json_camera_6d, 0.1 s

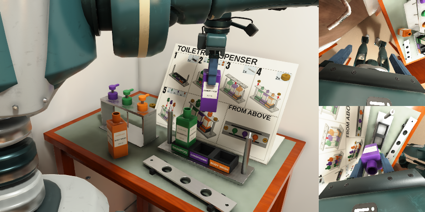R 141 -78 777, -2 90 43, -16 42 -89, 46. L -347 -159 622, -1 91 42, 99 -5 13, 110. Base. Camera 1257, 1 -91 -42
{"right": {"position": [0.141, -0.078, 0.777], "rotation": [0.986, 0.088, -0.140, -0.164, 0.418, -0.894], "gripper": 0.046}, "left": {"position": [-0.347, -0.159, 0.622], "rotation": [-0.136, -0.419, 0.898, 0.991, -0.047, 0.127], "gripper": 0.110}, "base": [0.000, 0.000, 0.000]}

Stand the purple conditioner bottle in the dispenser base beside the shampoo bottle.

{"right": {"position": [0.157, -0.032, 0.797], "rotation": [0.895, 0.206, -0.396, -0.446, 0.376, -0.812], "gripper": 0.041}, "left": {"position": [-0.348, -0.159, 0.622], "rotation": [-0.135, -0.419, 0.898, 0.991, -0.047, 0.128], "gripper": 0.110}, "base": [0.000, 0.000, 0.000]}
